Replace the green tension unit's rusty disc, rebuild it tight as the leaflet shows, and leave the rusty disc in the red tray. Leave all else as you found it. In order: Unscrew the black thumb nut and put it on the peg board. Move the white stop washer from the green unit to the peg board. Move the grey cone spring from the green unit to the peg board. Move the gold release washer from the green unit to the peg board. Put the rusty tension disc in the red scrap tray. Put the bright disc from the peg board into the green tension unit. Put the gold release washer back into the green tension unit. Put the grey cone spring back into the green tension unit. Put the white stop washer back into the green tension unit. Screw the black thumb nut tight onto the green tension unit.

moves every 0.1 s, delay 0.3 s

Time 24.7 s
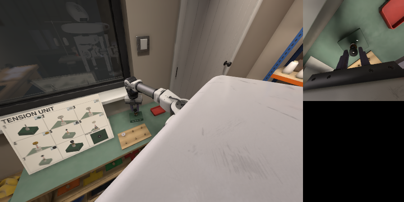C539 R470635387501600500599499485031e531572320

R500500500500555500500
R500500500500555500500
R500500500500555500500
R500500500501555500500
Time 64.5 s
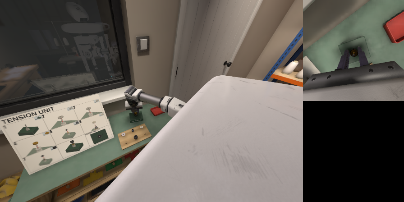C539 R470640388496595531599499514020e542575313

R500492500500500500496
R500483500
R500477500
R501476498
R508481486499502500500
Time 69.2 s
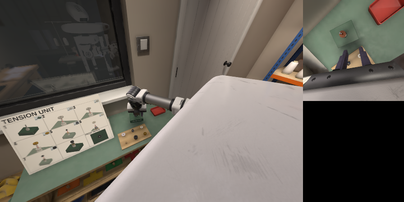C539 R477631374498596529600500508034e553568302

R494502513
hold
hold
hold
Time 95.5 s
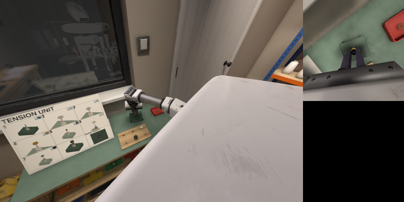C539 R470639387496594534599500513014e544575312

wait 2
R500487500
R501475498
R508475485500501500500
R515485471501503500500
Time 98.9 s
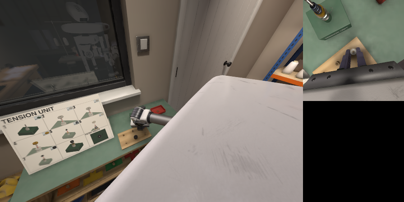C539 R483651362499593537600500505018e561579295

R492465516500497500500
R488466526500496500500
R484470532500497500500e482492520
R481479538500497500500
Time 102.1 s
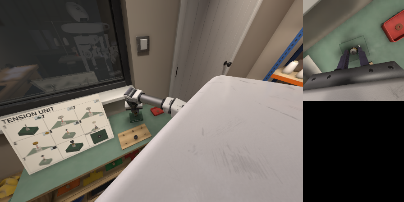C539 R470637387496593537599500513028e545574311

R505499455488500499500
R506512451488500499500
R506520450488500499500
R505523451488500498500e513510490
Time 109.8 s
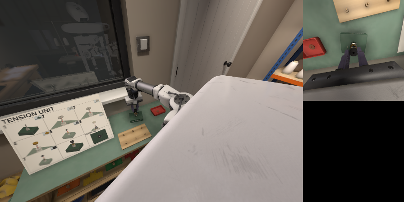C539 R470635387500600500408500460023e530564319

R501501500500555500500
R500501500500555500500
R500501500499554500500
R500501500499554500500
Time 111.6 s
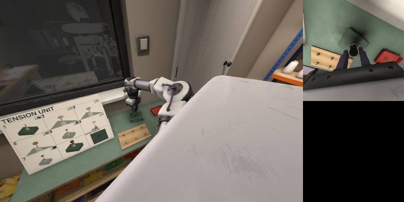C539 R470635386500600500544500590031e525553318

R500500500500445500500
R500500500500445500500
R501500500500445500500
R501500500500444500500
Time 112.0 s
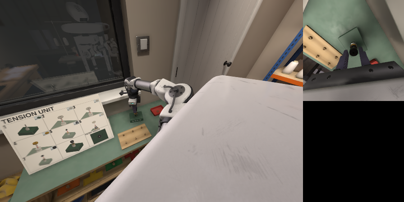C539 R470634387500600500491500600031e526555318

R501500500500444500500
R500500501500445500500
R500500500500445500500
R499500500501445500500
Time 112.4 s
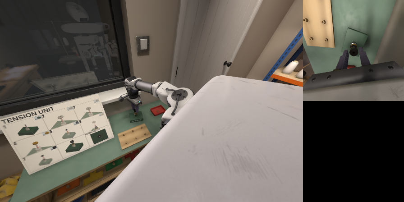C539 R470634386500600500420500560031e528560318

R500500500500445500500
R500500501500445500500
R500500501500444500500
R500500500500444500500
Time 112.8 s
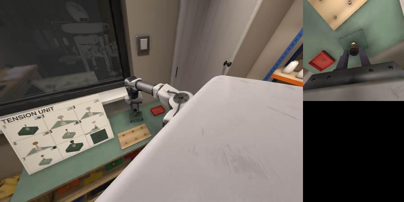C539 R470634387500600500402500482031e530563319

R500500500500445500500
R500500500500445500500
R500501500500445500500
R500501500500445500500
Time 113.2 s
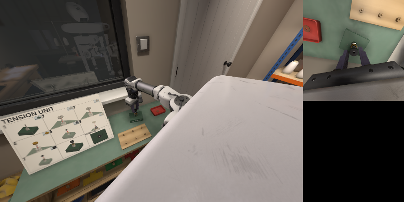C539 R470634387500600500448500415031e530567319

R499500500500445500500
R499500500500444500500
R500501499500444500500
R500501499500445500500
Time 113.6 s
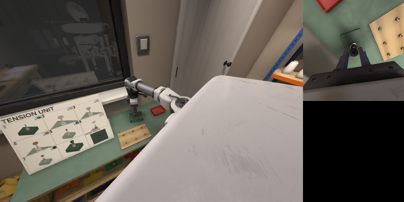C539 R470635387500600500528500404031e531569319

R500500500500445500500
R500499500500445500500
R501500500500449499500
R501500500500468499500
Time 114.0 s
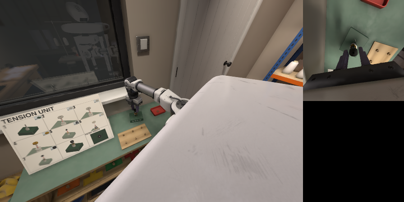C539 R470635387500600500590500456031e532572319

R499500500500488500500
hold
R500500500500500500488
hold
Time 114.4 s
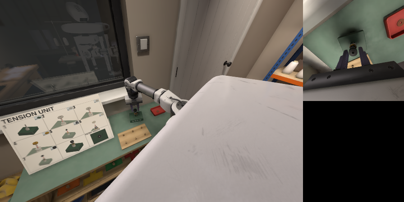C539 R470634387501600500597499523031e532573320

hold
hold
hold
hold
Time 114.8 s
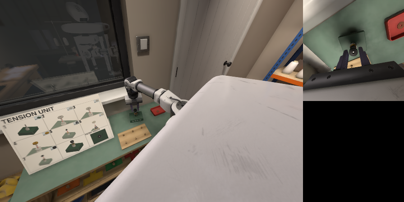C539 R470634387500600500597500526029e532573320

R500500500500504500494
R500500500500524500500
R500500500500544500500
R500500500500553500500
R500500500500555500500
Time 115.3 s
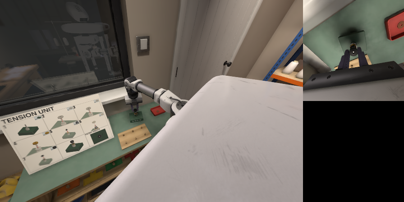C539 R470634387500600500597500523024e532573320

R500500500500555500500
R500500501500555500500
R501500501500556500500
R501500501500556500500
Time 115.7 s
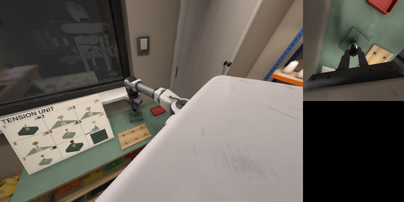C539 R470635387500600500588500452024e531571320

R501500501500555500500
R501500501501555500500
R501500501501556500500
R501500501500556500500
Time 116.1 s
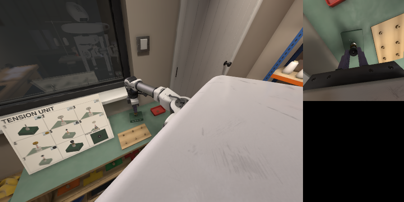C539 R470635387500600500523500403024e531569320

R501500500500555500500
R501500500500555500500
R501500500500556500500e499496500
R501500500500556500500
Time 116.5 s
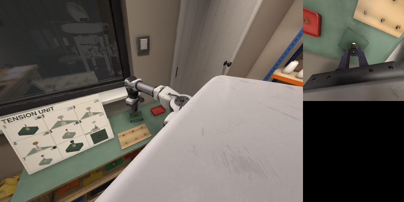C539 R470635387500600500444500417024e530566319

R501500500500555500500
R501500500500555500500
R501500500500555500500
R501500500500556500500
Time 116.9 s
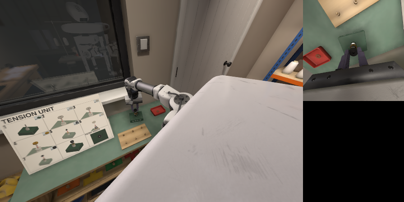C539 R470635387500600500401500486024e530564319

R501500500500556500500
R500500500500555500500
R500500500500555500500
R500500500500555500500
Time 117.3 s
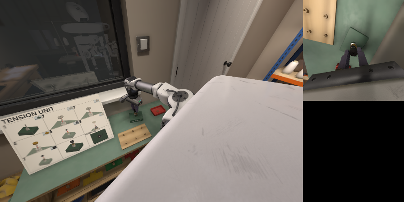C539 R470635387500600500423500564024e529560319

R500500500500555500500
R500500500500552500514
R500500500500533500507
hold
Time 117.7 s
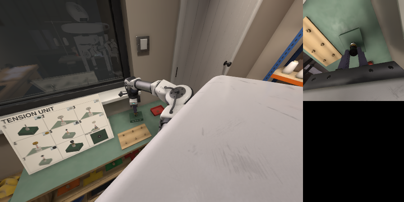C539 R470635387500600500496500600024e526556318

hold
R500500500500500500500
hold
hold
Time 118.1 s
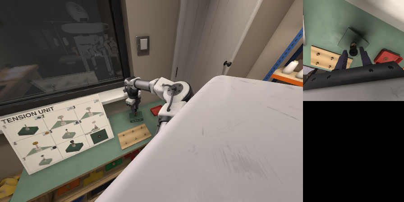C539 R470635387500600500544500590032e525553318

hold
R500500500500477500500
R500500500500453500500
R500500500500445500500
R500500500500445500500
R501500500500445500500
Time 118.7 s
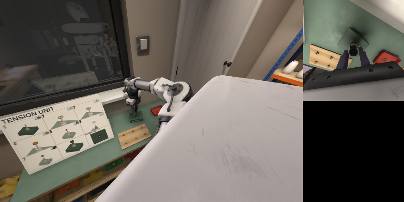C539 R470635387500600500532500595031e525554318

R501500500500445500500
R500500500500445500500
R500500500500444500500
R500500500500444500500
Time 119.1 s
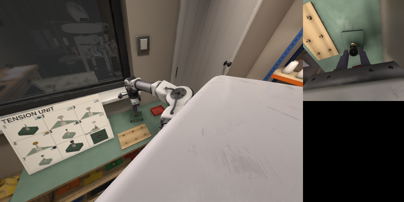C539 R470635387500600500452500587031e528558318

R500500500500445500500
R500500500501445500500
R500500500500445500500
R500500501500445500500
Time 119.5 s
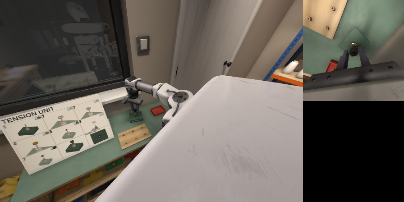C539 R470635387500600500403500522031e529562319

R500500501500445500500
R500500500500444500500
R500500500500444500500
R500500500500445500500
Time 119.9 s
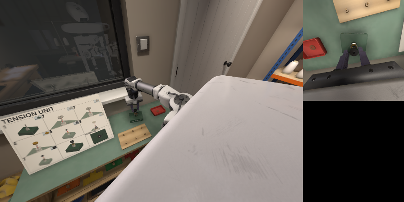C539 R470635387500600500418500443031e530565319

R500500500500445500500
R500500500500445500500
R500500500500445500500
R500501500500445500500
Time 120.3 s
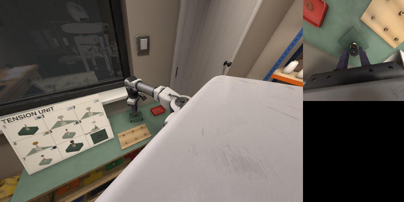C539 R470635387500600500487500401031e531568319

R499501499500444500500
R500500499500444500500
R500500500500445500500
R500500500500445500500
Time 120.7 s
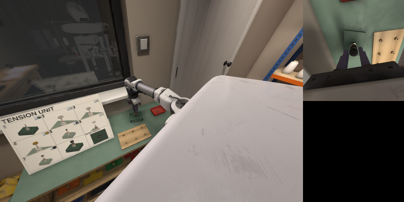C539 R470635387500600500564500423031e531571320

R500500500500449499500
R500500500500468499500
R500500500500488500500
hold
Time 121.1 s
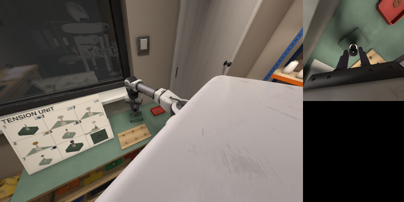C539 R470635387500600500600500497031e532573320

R500500500500500500488
hold
hold
hold
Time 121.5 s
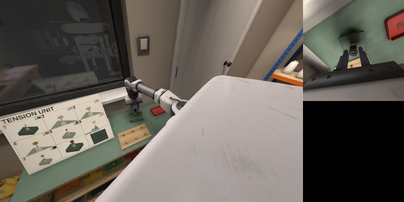C539 R470635387500600500597500526031e532573320

hold
hold
R500500500500504500500
R500500500500524500494
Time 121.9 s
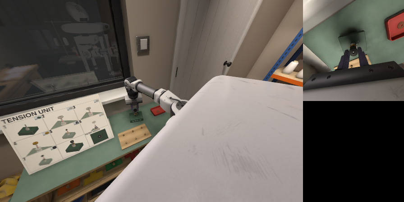C539 R470635387500600500597500526024e532573320

R500500500500544500500
R500500500500553500500
R500500500500555500500
R500500500500556500500
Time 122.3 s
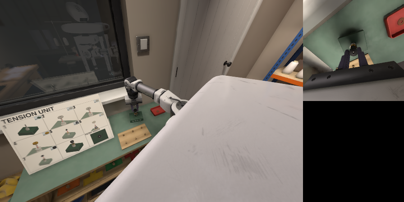C539 R470635387500600500599500511024e532573320

R500500501500556500500
R501500501500555500500
R501500501500555500500
R501500501500555500500
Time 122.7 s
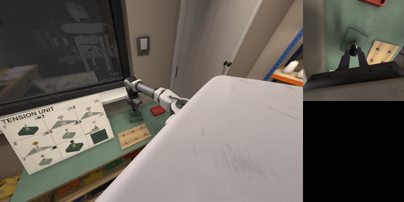C539 R470635387500600500576500435024e531571320

R501500501500555500500
R501500501500556500500e500496499
R501500500500556500500
R501500500500555500500
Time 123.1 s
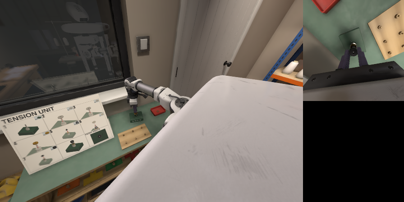C539 R470635387500600500503500400024e531569320

R501500500500555500500
R501500500500556500500
R501500500500556500500
R501500500500555500500
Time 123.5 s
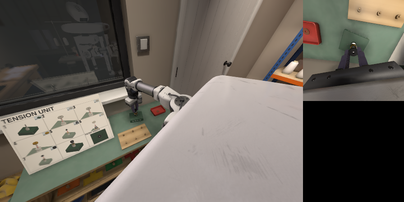C539 R470635387500600500428500431024e530567319

R501500500500555500500
R501500500500556500500
R501500500500556500500
R500500500500555500500e497494500
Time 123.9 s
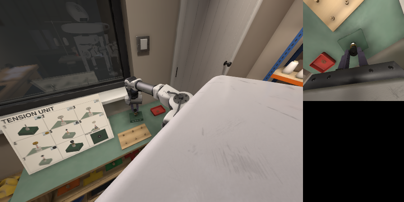C539 R470635387500600500400500507024e530563319

R500500500500555500500
R500500500500555500500
R500500500500555500500
R500500500500556500500
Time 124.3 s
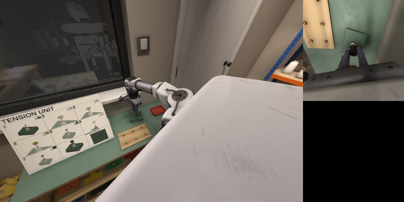C539 R470635387500600500438500579024e528560319

R500500500500552500514
R500500500500532500507
R500500500500511500500
hold
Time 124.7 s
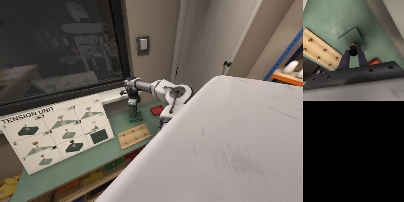C539 R470635387500600500517500599024e526555318

hold
hold
hold
hold
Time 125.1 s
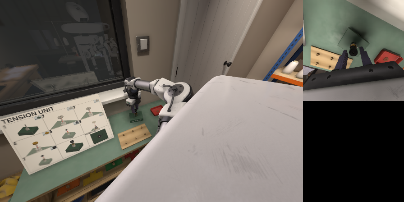C539 R470635387500600500544500590031e525554318

R500499500500477500500
R500499500500454500500
R500500500500446500500
R500501500500445500500
R501500500500445499500
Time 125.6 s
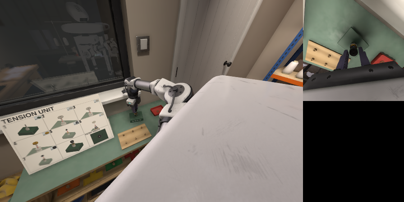C539 R470635387500600500522500598031e526554318

R501500500500445500500
R500500500500444500500
R500500500500444500500
R500501500500445500500
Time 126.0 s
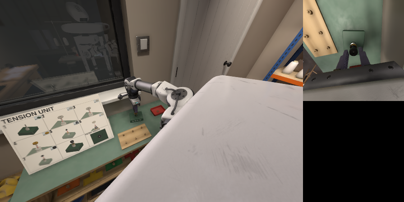C539 R470635387500600500443500582031e528559318

R500500501500445500500
R500500500500445500500
R500500500500445500500
R500500500500444500500
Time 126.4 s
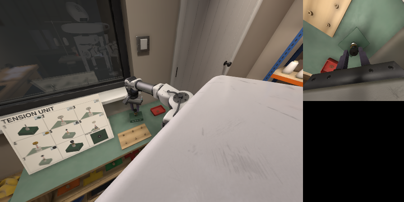C539 R470635387500600500401500513031e529563319

R500500500500444500500
R500500500500445500500
R500500500500445500500
R500500501500445500500
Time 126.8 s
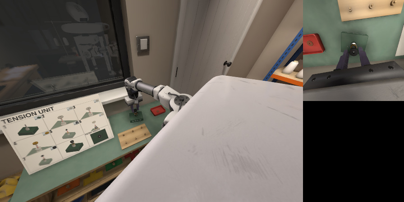C539 R470635387500600500424500435031e530566319

R500501500500445500500
R500500500500445500500
R499500500500444500500
R499500500500444500500
